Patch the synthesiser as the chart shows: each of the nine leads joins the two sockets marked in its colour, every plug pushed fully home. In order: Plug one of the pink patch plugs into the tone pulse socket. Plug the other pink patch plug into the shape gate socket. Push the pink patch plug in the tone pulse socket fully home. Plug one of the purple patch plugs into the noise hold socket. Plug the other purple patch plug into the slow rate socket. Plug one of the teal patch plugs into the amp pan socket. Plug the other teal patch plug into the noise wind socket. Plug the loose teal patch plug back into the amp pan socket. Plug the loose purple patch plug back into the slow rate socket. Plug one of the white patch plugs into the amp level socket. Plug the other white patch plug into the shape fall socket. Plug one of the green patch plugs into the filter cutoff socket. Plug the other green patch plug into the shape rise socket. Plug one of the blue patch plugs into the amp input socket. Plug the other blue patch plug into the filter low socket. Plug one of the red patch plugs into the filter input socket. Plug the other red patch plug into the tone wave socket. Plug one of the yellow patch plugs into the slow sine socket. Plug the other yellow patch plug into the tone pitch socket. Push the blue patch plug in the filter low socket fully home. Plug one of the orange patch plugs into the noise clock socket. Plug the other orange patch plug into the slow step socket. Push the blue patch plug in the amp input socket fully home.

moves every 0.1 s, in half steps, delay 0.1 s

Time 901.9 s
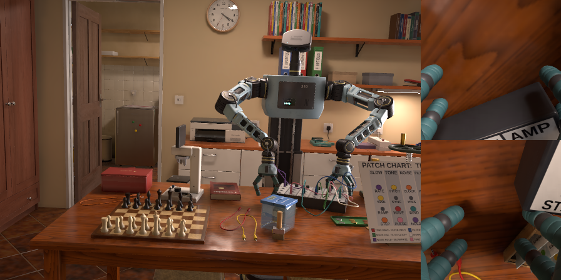C509 R564624693495597476598499478053t519468631i519537632m481532631r481468631e517527749 L656628726493600494564500423088t519552631i519448631m481448631r481572625e713526759

R482502524i500492499 L466498542500500500500r500459507
R484502523502490501500i500492499 L467498540500502500500r500454507
R488502521 L470498533r500450506
Ri500493499 Lr500447505
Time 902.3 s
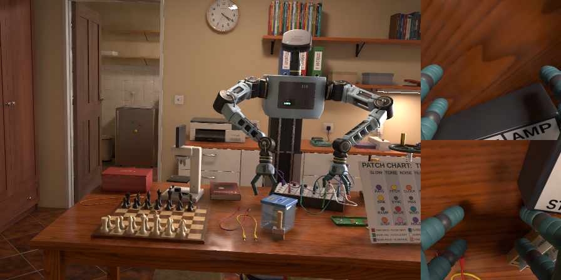C509 R562624695496597476598500482050t519468631i519534631m481532631r481468631e514527750 L654628731493600494567500426088t519552631i519448631m481448631r481572625e713527760

Lr500444504
Lr500444502
Lr500445499
R497502510500496500500 Lr500447498
